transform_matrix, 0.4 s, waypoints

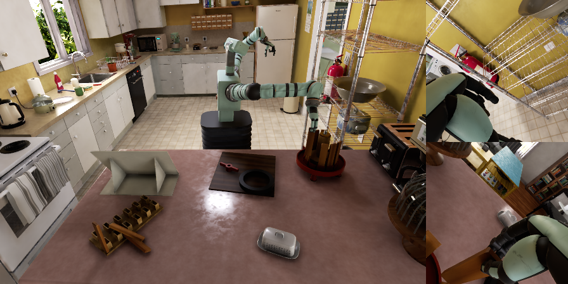R 380 -651 288, -1 -1 -100, -25 -97 1, 5, tips 13 31 104, 20 49 105, 6 48 104. L 358 352 457, 0 0 -100, -96 -29 0, 39, tips 13 -4 105, 13 -75 105, 5 -36 62. Base. Camera -82 -1761 879, -3 87 -50, 100 0 -5
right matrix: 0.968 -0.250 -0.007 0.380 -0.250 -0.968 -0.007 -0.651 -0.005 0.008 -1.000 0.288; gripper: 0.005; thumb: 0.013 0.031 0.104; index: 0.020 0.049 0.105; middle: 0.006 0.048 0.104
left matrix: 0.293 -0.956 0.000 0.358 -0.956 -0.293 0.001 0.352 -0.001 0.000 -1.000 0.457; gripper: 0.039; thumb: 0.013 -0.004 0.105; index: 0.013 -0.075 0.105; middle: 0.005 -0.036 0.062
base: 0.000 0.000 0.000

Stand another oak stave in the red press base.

right matrix: 0.854 -0.521 -0.007 0.373 -0.521 -0.854 0.000 -0.654 -0.006 0.004 -1.000 0.264; gripper: 0.000; thumb: 0.014 0.045 0.098; index: 0.019 0.042 0.101; middle: 0.004 0.039 0.100
left matrix: 0.293 -0.956 0.000 0.358 -0.956 -0.293 0.002 0.352 -0.002 -0.001 -1.000 0.457; middle: 0.005 -0.037 0.062
